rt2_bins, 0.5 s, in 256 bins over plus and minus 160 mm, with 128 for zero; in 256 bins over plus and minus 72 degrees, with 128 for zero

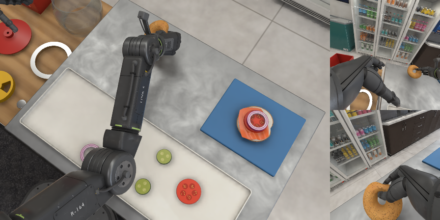R 741 -211 965, 55 50 -67, 48 -85 -24, 6, tips 12 25 105, 13 50 105, 6 37 59, -8 34 52, -18 34 47. L 553 92 1118, 13 -77 -63, -96 -24 10, 81, tips 13 10 103, 18 -89 104, 3 -89 105, -11 -90 102, -24 -88 86. Base. Camera 254 -452 1765, 31 16 -94, 42 -91 -1

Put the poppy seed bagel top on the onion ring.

0 127 126 130 129 128 128 249 128 129 127 128 128 128 127 128 129 128 128 129 128 127 129 128 128 128 128 128 128 0 128 128 128 128 128 128 128 128 128 128 128 128 128 128 128 128 128 128
